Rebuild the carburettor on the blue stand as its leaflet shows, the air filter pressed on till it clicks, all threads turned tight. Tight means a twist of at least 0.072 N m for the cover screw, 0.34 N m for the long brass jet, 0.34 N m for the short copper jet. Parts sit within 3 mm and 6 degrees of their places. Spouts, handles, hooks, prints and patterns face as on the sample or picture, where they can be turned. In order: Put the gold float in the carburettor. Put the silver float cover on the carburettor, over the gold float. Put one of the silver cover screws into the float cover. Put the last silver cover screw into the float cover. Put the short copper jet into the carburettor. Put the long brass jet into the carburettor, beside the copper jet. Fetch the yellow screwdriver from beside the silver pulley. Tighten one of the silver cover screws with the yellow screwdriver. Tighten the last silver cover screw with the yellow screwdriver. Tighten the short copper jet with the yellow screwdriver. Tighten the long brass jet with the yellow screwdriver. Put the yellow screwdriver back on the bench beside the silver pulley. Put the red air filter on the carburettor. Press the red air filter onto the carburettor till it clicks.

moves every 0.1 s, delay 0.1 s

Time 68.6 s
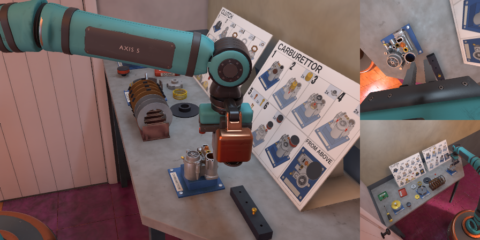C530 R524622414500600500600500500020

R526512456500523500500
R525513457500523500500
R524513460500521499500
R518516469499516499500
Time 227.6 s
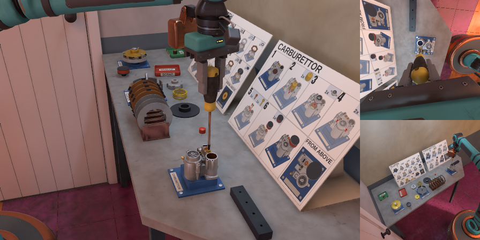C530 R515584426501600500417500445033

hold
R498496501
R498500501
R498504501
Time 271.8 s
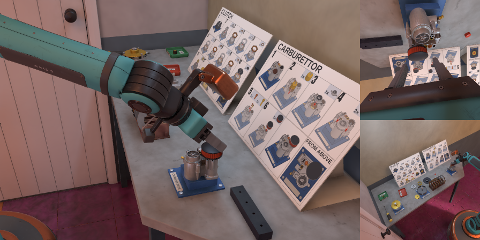C530 R519614421561573531454500589064

R499499500500500500460
R499498500500500500479
hold
hold
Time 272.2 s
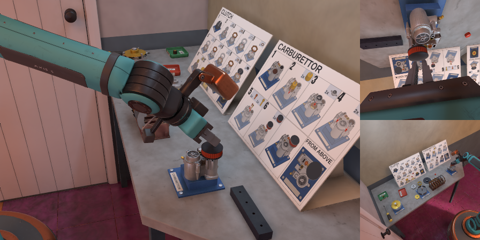C530 R519614421561573531454500589012

R499499501
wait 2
R499501500
R499504500
R499506500
R499507501
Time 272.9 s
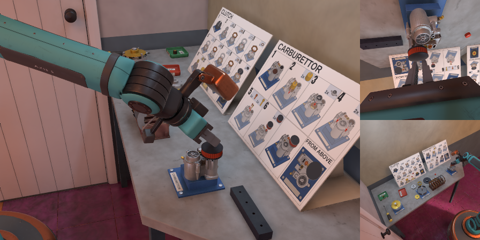C530 R519614421561573531454500589012

R499506501
R499507501
R499510501
R499512501
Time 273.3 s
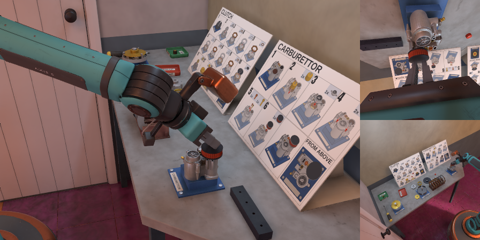C530 R519616421561572531455500589012

hold
hold
hold
R500515501
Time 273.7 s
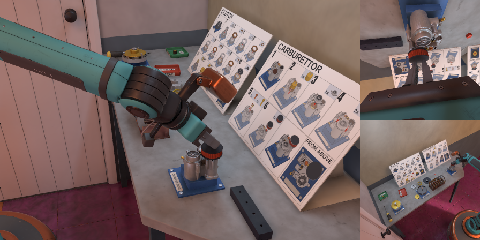C530 R519616421563571531455500589012

R500517501
R500518501
hold
R499517501
hold
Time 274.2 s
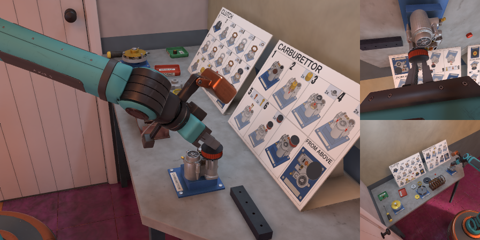C530 R519616421563571532455501589012

hold
R499508501
R498498500
R496486499
R492473497
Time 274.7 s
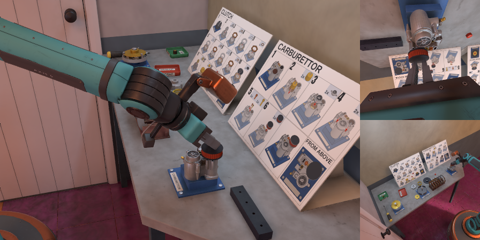C530 R519616421562572532455500589012

R482462492
R472459487
R465462484
R465465484
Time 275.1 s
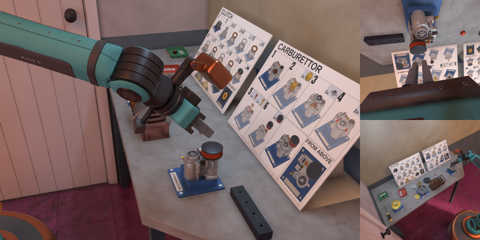C530 R513605418561573531455500589012

R471471486
R478478490
R487487494
hold
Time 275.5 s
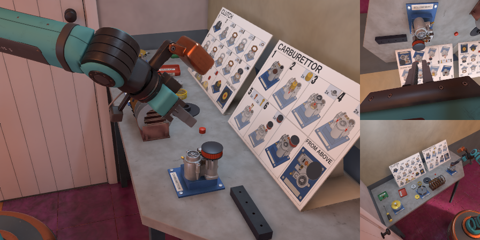C530 R504596414561573531454500589012

hold
R499498501
hold
hold
hold
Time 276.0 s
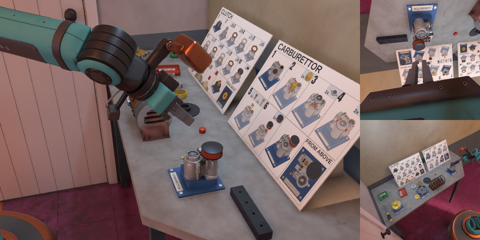C530 R503595413561573531454500589012

R499499500500500500540
R499499500500500500540
R499499500500500500540
R498499500500500500540
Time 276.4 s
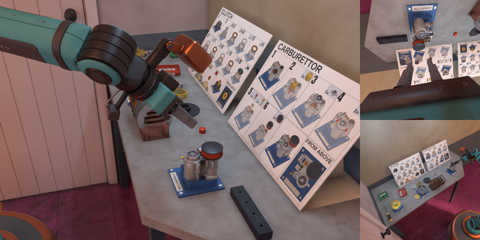C530 R503595413561573531454500589047

R498498501500500500528
hold
R499498501
hold
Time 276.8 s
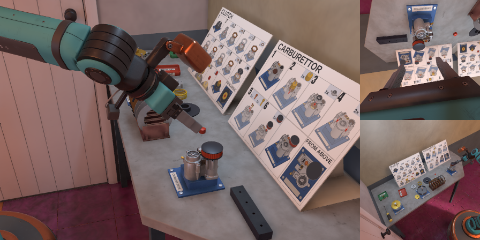C530 R503595413561573531454500589080

hold
R499499500
hold
hold
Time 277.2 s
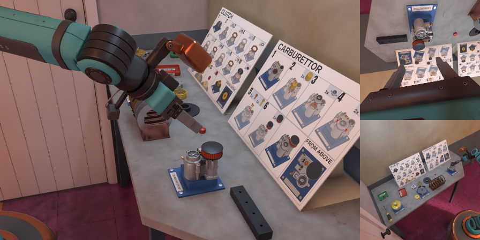C530 R503595413561573531454500589080

hold
hold
hold
hold
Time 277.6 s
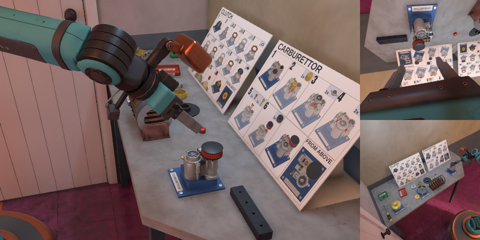C530 R503595413561573531454500589080

done
